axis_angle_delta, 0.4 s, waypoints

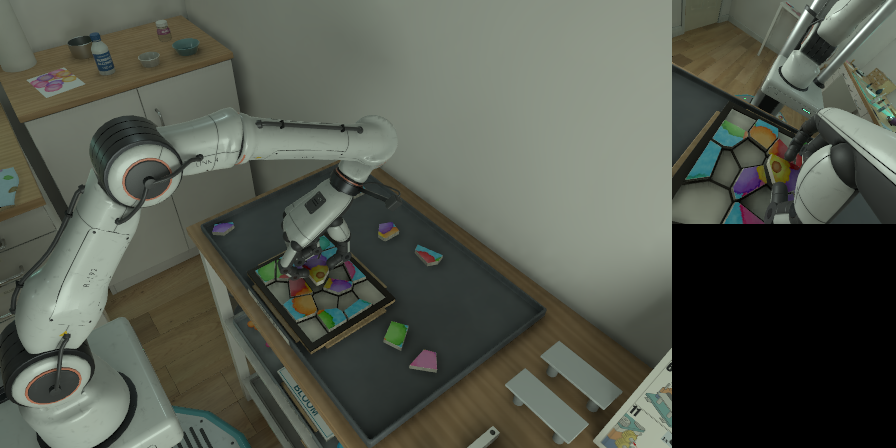R 545 -25 40, 0 -2 -100, -98 18 -1, 22, tips 24 37 154, 24 97 156, 9 64 89, -14 61 80, -31 60 72. Base. Camera 194 -623 807, 41 61 -68, 82 -58 -3

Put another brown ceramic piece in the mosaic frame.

position: -0.4 0.2 -0.7; rotation: 0.30 0.04 -0.95 3.7; gripper: 0.7; thumb: 0.0 0.5 -0.1; index: 0.1 -0.6 -0.2; middle: 0.0 0.0 0.0; ring: 0.0 0.0 0.0; little: 0.1 0.0 0.0
base: 0.0 0.0 0.0
